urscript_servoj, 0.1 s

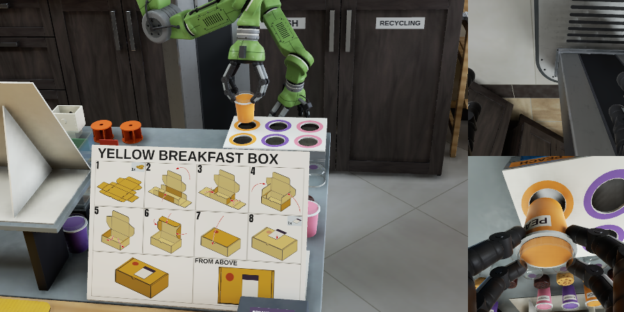R joints -25 -44 52 107 106 139 104, 348 -167 925, 22 -26 -94, 77 64 0, 35, tips 19 -25 146, 18 26 146, -18 28 147, -18 -27 146. L joints -8 -43 9 92 157 86 -108, 77 189 630, -25 0 -97, 0 -100 0, 126, tips 18 74 147, 18 -74 147, -18 -74 147, -18 74 147. Torso joints 761. Base. Camera 1596 -1004 1604, -73 47 -50, 56 83 -5
servoj([-0.4278, -0.7688, 0.9062, 1.8702, 1.8563, 2.4249, 1.8170]) # right
rq_move(184) # right
set_thumb([0.019, -0.025, 0.146]) # right
set_index([0.018, 0.026, 0.146]) # right
set_middle([-0.018, 0.028, 0.147]) # right
set_ring([-0.018, -0.027, 0.146]) # right
servoj([-0.1386, -0.7574, 0.1630, 1.6065, 2.7419, 1.5012, -1.8809]) # left
rq_move(0) # left
set_thumb([0.018, 0.074, 0.147]) # left
set_index([0.018, -0.074, 0.147]) # left
set_middle([-0.018, -0.074, 0.147]) # left
set_ring([-0.018, 0.074, 0.147]) # left
set_torso([0.761])
set_base([0.000, 0.000, 0.0000])

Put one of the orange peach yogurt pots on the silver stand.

servoj([-0.4667, -0.7615, 0.8727, 1.8833, 1.8380, 2.3977, 1.8757]) # right
rq_move(214) # right
set_thumb([0.018, -0.015, 0.143]) # right
set_index([0.018, 0.012, 0.142]) # right
set_middle([-0.018, 0.009, 0.141]) # right
set_ring([-0.018, -0.009, 0.140]) # right
set_base([0.000, 0.000, 0.0003])
